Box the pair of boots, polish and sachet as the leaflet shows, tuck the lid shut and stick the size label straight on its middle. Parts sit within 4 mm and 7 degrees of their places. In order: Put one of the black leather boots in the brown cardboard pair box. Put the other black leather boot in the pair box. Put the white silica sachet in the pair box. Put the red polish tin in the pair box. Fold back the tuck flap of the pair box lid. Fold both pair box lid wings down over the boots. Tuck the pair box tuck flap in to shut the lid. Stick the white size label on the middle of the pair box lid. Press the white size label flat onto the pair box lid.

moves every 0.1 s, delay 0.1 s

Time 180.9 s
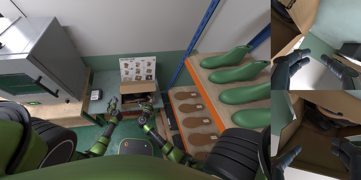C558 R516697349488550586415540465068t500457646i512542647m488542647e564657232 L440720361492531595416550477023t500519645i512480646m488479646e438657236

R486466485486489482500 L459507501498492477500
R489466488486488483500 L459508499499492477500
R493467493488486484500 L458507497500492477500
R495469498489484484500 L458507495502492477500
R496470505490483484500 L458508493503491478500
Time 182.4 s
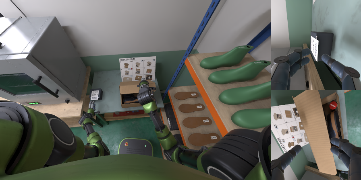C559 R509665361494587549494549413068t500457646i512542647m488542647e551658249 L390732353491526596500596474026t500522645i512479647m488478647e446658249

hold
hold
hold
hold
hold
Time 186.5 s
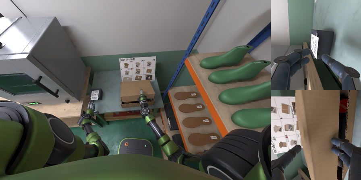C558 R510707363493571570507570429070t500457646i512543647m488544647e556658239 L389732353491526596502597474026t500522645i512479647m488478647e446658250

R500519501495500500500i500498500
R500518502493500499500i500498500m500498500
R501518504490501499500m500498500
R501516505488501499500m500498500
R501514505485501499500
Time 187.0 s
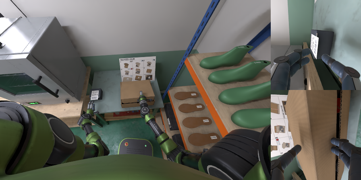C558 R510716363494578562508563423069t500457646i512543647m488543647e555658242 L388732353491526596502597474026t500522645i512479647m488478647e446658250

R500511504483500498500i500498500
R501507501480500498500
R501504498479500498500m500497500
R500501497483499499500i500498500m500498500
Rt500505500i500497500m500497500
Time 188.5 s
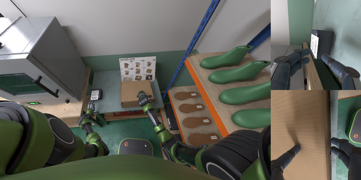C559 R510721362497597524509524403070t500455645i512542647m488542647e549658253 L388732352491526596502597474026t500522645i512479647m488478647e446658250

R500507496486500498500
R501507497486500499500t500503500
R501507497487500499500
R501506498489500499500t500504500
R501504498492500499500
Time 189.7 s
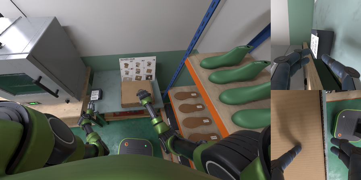C559 R510725360500600500509500400067t500458645i512542647m488542647e545656263 L388732352491526596502597474026t500522645i512479647m488478647e446658249

R500504499
hold
R501503499t500500501
R501502499
Rt500499501
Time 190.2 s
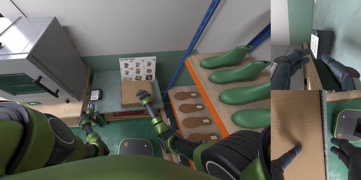C559 R510726360500600500509500400067t500458645i512542647m488542647e545656264 L388732352491526596502597474026t500522645i512479647m488478647e446658249

Rt500499500
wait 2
R501494499t500505500i500495500m500495500 L500501509
R501488499t500512500i500488500m500488500 L499504519
R503479499i500488500m500488500 L498506527
R504473499t500512500i500488500m500488500 L498507528
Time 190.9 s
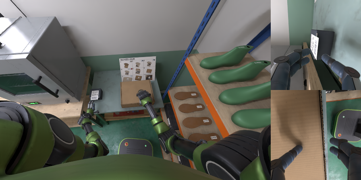C559 R510725360500600500509500400059t500462646i512538647m488538647e545656264 L388733355491526596502597474026t500522645i512479647m488478647e444658251

R506468498t500513500i500488500m500488500 L498506526
R508465497t500513500i500487500m500488500 L499505522
R509463497t500506500i500488500m500488500 L499504518
R509465497t500506500i500494500m500494500 L499503515
R507474497t500503499i500499499m500499499 L499502510
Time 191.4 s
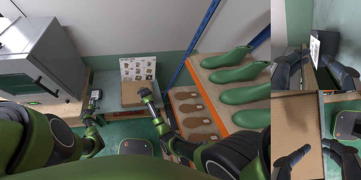C559 R513713359500600500509500400022t500480646i512520647m488520647e547656261 L387736365491526596502597474026t500522645i512479647m488478647e438658259

Rt500508497i500496498m500496498 L500501505
Rt500501500i500499500m500499500
Rt500504498i500496499m500496499
Rt500508497i500493498m500493498
Rt500512495i500491497m500491497
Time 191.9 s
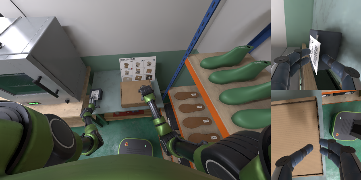C559 R514707359500600500509500400013t500485645i512516646m488515646e547657261 L387736368491526596502597474026t500522645i512479647m488478647e436657261

Rt500508497i500494498m500494498
Rt500492503i500505502m500505502 Lt500496500i500505500m500505500
Rt500489505m500507503 Lt500495500m500506500
Lt500495500i500505500m500506500
Lt500495500i500506500m500506500
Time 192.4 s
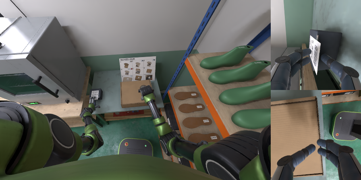C559 R514706359500600500509500400007t500488644i512513645m488512645e547656261 L387736368491526596502597474020t500519645i512482647m488482647e436657261

Lt500495500i500505500m500506500
Lt500495500i500506500m500506500
Lt500495500i500506500m500506500
Lt500495500i500506500m500506500
Lt500495500i500506500m500506500
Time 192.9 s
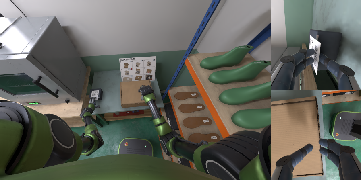C559 R514706359500600500509500400013t500484646i512515646m488515647e547656261 L387736368491526596502597474005t500512646i512490647m488490647e436657261

Lt500495500
Lt500495498i500504498m500505498
Lt500485492i500512494m500512494
Lt500477485i500519489m500520488
Lt500475484i500521488m500522487
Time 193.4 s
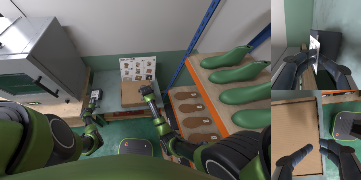C559 R514706359500600500509500400013t500484646i512515646m488515647e547656261 L387736368491526596502597474000t500508645i512494647m488494647e436657261

Li500522488m500523488
Lm500522488
hold
hold
L502497493
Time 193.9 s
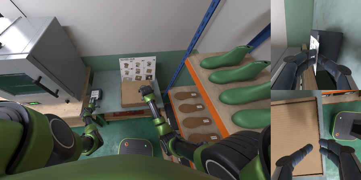C559 R514707359500600500509500400013t500484646i512515646m488515647e547656261 L387736368491526596502597475000t500506644i512495646m488495646e436657261

L502493487
L502489482
L503486478
L502481481t500478487m500523487
L502478484
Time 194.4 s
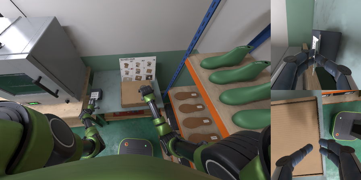C559 R514706359500600500509500400013t500484646i512515646m488515647e547657260 L387733363491526596502597474000t500505643i512494646m488494647e439658257

L502473486
L502469487
L502464487
L502460487
L502458486
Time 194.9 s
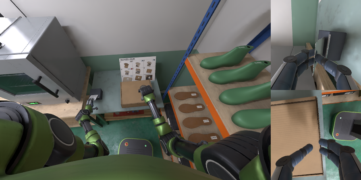C559 R514707359500600500509500400013t500484646i512515646m488515647e547656261 L388721358491526596502596474000t500505643i512494646m488495647e446658249

L502460487t500479488i500523487
L501470491
L501483495
hold
hold
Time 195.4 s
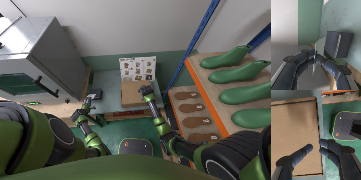C559 R514706359500600500509500400013t500484646i512515646m488515647e547656261 L388709354491526596502596474000t500505643i512494646m488495647e451657244

hold
hold
hold
hold
hold
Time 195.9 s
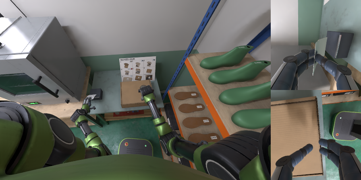C559 R514706359500600500509500400013t500484646i512515646m488515647e547656261 L388709354491526596502597474000t500505643i512494646m488495647e451657244

hold
R504499506498506504500t500491500i500508500m500509500 L520494505
R507498511495512508500t500483500i500517500m500517500 L539488511499500500500
R510498516494517511500t500481500i500519500m500519500 L556484516498500500500
R512498517493518512500 L561482518498500500500
R512497518493519512500i500507500 L563482519498500500500
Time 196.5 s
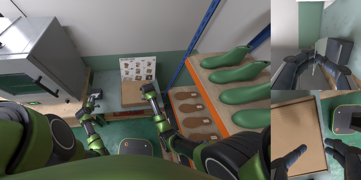C559 R516706363492600496497495400046t500468646i512531646m488531647e547656264 L400706358491528596503596473000t500505643i512494646m488495647e452657240

R511497518492519512500 L563483518
R511498517492519511500 L562483519499500500500
R511498518493519511500 L562483518499500499500
R511498517493519511500 L562485518498501499500
R511497517493520512500 L562487518498501499500t500480489i500524486m500524486
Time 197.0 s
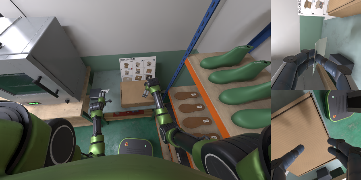C559 R520706370473596490473482405054t500464646i512535646m488535647e547653273 L425699366490530595503595470000t500505643i512494646m488495647e447656234

R511497517493520512500 L562490518498501500500
R511498517493519512500 L562493518
R511498517493519511500 L562496517499500500500
R511498516492519511500 L562499517498500499500
R511498517492519512500 L562500516
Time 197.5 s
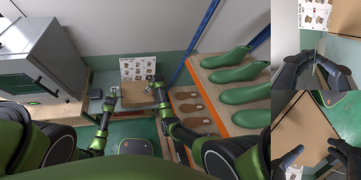C559 R523705377455589490453467419054t500464646i512535646m488535647e549650281 L450696374490532594503595468000t500506644i512495646m488495646e441657240

R511498517493519512500 L562502516498501500500
R511498517493519512500 L562502516
R510498516493520511500 L562502516498501500500
R510498516493520511500 L562502516
R510498516493519511500 L561502516
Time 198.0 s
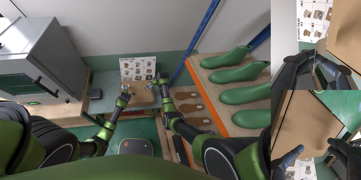C559 R527704384439579495440450438054t500464646i512535646m488535647e552647289 L475697381490535593503594466000t500506644i512495646m488495646e443658254

R510498516493519512500 L561502516498500499500
R510498516493519512500 L560502516
R510498516492519512500 L555506514497500499500
R510498515493518511500 L546511510497501500500
R507498511495513508500 L530520504495501500500
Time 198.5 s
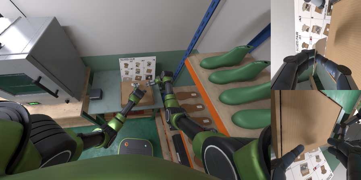C559 R531704392427568506436434461054t500464646i512535646m488535647e555643295 L499699387490537592504593463000t500506644i512495646m488495646e454656269

L516527498494501499500
L505530493493500499500
R499499498500501500500 L501529490493500499500
L500525488493500499500
L501522487493501499500
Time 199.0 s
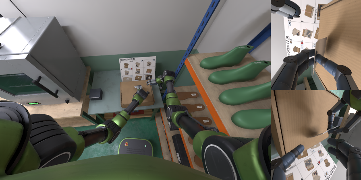C559 R532703394424564510436429469054t500464646i512535646m488535647e557642297 L505710386491545589504590456000t500506644i512495646m488495646e459654275

L501518487493501499500
L501516487493500499500
R499499499 L500513488494500499500
L500512488494500499500
L500510488495500499500t500481490
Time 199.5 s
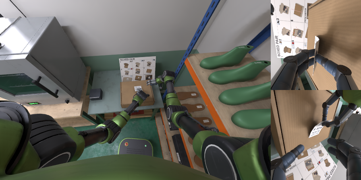C559 R532703394424564510436429469054t500464646i512535646m488535647e557642297 L505718381492553585505585448000t500506644i512495646m488495646e459654275

L500509489495500499500
L500506492
L500503496498500500500
hold
hold
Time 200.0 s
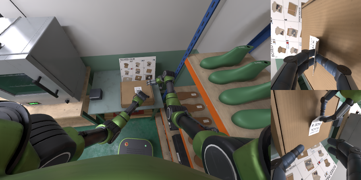C559 R532703394424564510436429469054t500464646i512535646m488535647e557642297 L506721378492557582506582443000t500506644i512495646m488495646e459654275

hold
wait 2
R499499499 L499499499
R498498499 L498499499
Li500524485
hold
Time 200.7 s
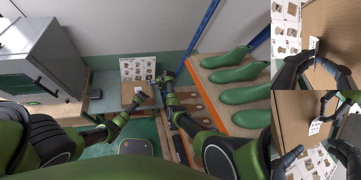C559 R532703394424564510436429469054t500464646i512535646m488535647e556642297 L506721378492557582506582443000t500506644i512495646m488495646e459654275

hold
L498500501
L498500503
L498500504
L498500504
L498500503
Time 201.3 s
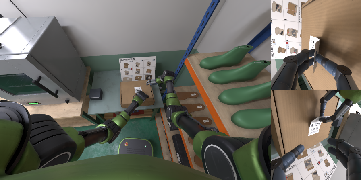C559 R532703394424564510436429469054t500464646i512535646m488535647e556642297 L505721379492557582506582443000t500506644i512495646m488495646e459653276

hold
hold
hold
hold
hold
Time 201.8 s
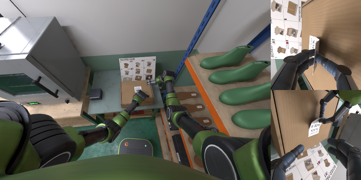C559 R532703394424564510436429469054t500464646i512535646m488535647e556642297 L505721380492557582506582443000t500506644i512495646m488495646e460653276

hold
R485505500 L500499499
R471510501 L501499499
R459515501
R456517501
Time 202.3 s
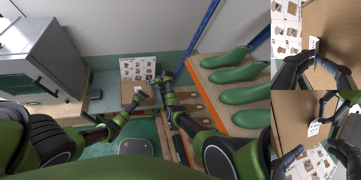C559 R528704394424564510436429469054t500464646i512535646m488535647e555641297 L505721380492557582506582443000t500506644i512495646m488495646e460653276

R455517502
R456517502
R460516502
R465516500 Lt500481491i500525485m500524485
R473514500
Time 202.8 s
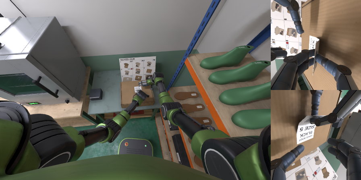C559 R511712395424564510436429469054t500464646i512535646m488535647e548639301 L506721380492557582506582443000t500506644i512495646m488495646e460653276

R480513498
R485512498
R487511497
R491508497
hold
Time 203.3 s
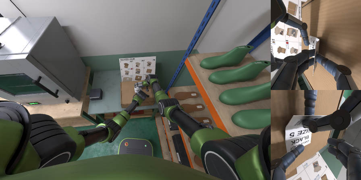C559 R502718395424564510436429469054t500464646i512535646m488535647e544635305 L506721380492557582506582443000t500506644i512495646m488495646e460653276

hold
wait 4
R501499499
hold
hold
R501498498
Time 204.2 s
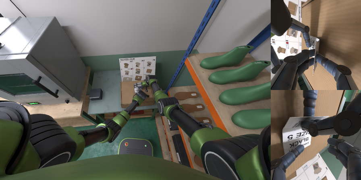C559 R501719395424564510436429469054t500464646i512535646m488535647e544634306 L506721380492557582506582443000t500506644i512495646m488495646e460653276

hold
hold
hold
R500500498
R500501498
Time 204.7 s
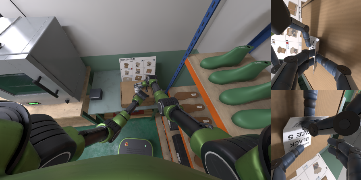C559 R501719395424564510436429469054t500464646i512535646m488535647e544635305 L506721380492557582506582443000t500506644i512495646m488495646e460653276

R500502499
R500502499
R500502499
R500502498
hold
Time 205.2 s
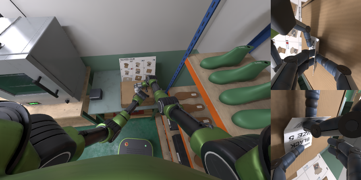C559 R501720395424564510436429469053t500464646i512535646m488535647e543634307 L506721380492557582506582443000t500506644i512495646m488495646e460653276

R500502498
R500499498
hold
Rt500497500
Rt500497500
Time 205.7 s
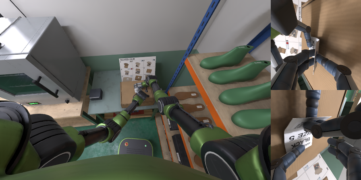C559 R501720395424564511436429469052t500466645i512535646m488535647e543633307 L506721380492557582506582443000t500506644i512495646m488495646e460653276

Rt500497500
Rt500497500
Lt500485493i500519489m500519490
Rt500497500 Lt500495498i500507497m500507497
Lt500501500i500499500m500499500
Rt500496501 Lt500502500i500498500m500498500
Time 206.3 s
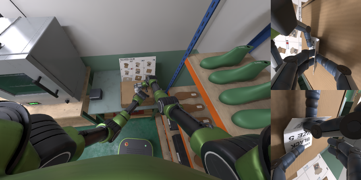C559 R501720395424564510436429469053t500465645i512535646m488535647e543633307 L506721380492557582506582443000t500507644i512495646m488495647e460653276

Lt500503500i500497500m500497500
R500500498 Lt500505500i500496499m500496499
Lt500509501i500493500m500492500
Lt500510501
Lt500509501i500495500
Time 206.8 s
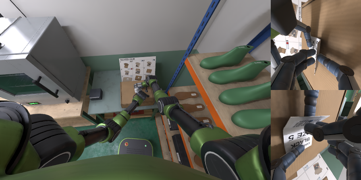C559 R501720395424564511436429469053t500465646i512535646m488535647e543633307 L506721380492557582506582443005t500512645i512490646m488490646e460653276

hold
Rt500495500 Lt500503500i500499500
Lt500501500
hold
R500501498t500494501 Lt500499500
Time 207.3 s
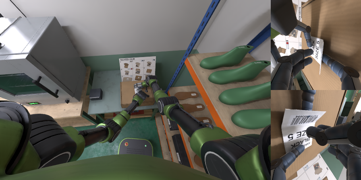C559 R501720395424564511436429469053t500465645i512535646m488535647e543633307 L506721380492557582506582443019t500521645i512485646m488485647e460653276

Lt500498500
Lt500497500
L500499498
L500498494t500498500
L501498489t500498500
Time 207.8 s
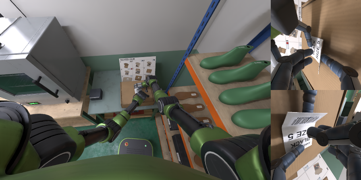C559 R501720395424564511436429469054t500464646i512535646m488535647e543633307 L506721380492557582506582443016t500519645i512485646m488485647e460653276

L501497485
Rt500494500 L501496482
L500492479t500499500
L499491475t500499500
L495487470
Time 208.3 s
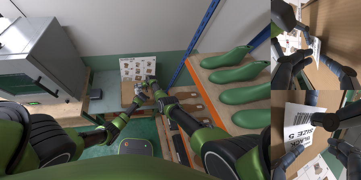C559 R501720395424564511436429469054t500464645i512535646m488535647e543633307 L506720375492557582506582443015t500517646i512485646m488485647e458655272

L490484465
L482479460
L476475456
L471473454
L470474456
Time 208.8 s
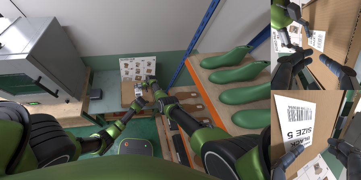C559 R501720395424564511436429469054t500464645i512535646m488535647e543633307 L502713361492557582506582443014t500516646i512485646m488485647e449658260

L478481468
L488489482
hold
Rt500495501
hold
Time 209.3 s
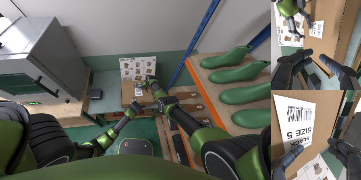C559 R501720396424564511436429469055t500463645i512535646m488535647e544633308 L494706349492557582506582443014t500516646i512485646m488485647e440658249

Rt500495501
hold
hold
R499500500
R499500501
R499500502
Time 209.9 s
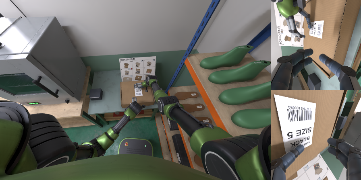C559 R501720396424564511436429469054t500464646i512535646m488535647e543633308 L494706349492557582506582443014t500516646i512485646m488485647e440658249

R499500502
hold
hold
hold
hold
R500494499
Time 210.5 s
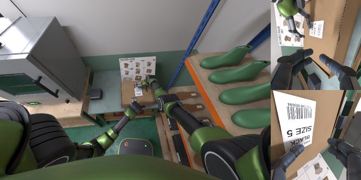C559 R501720397424564510436429469054t500464646i512535646m488535647e543631310 L494706349492557582506582443014t500516646i512485646m488485647e440658249

R500488499500500500500
R504486499501501497500
R509488499501503493500t500501499
R515493499502506487500t500504499
R520497499503508483500
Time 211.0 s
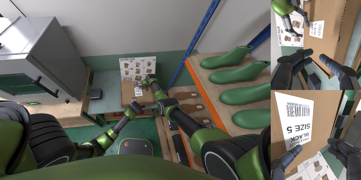C559 R503717396427568512432433470058t500460646i512535646m488535647e543635305 L494706349492557582506582443014t500516646i512485646m488485647e440658248

R523500500503509481500t500503500
R525502501503509480500
R525503502503510480500
R525503502503510479500
R525503501503510479500
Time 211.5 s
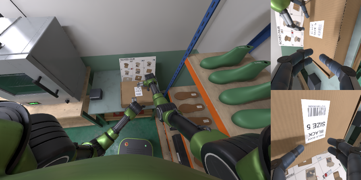C559 R513718398450583523414454478054t500464645i512535646m488535647e542640299 L494706349492557582506582443014t500516646i512485646m488485647e440658249

R524502501503509479500
R524502501503509479500
R523502501503509480500
R517501501503506485500
hold
